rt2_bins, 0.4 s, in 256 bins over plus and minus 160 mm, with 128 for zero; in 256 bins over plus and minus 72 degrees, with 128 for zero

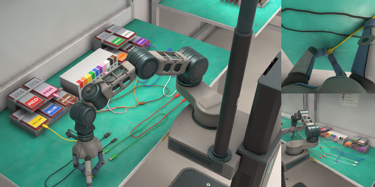R 330 455 25, -13 13 -98, -74 -67 1, 6, tips 0 -13 157, 124 0 138, 0 12 157, -124 0 138. Base. Camera -368 1107 1201, 44 -63 -64, -82 -58 0

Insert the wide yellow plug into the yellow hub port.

0 128 128 126 128 128 128 245 128 128 128 128 128 128 128 128 128 128 128 128 128 128 128
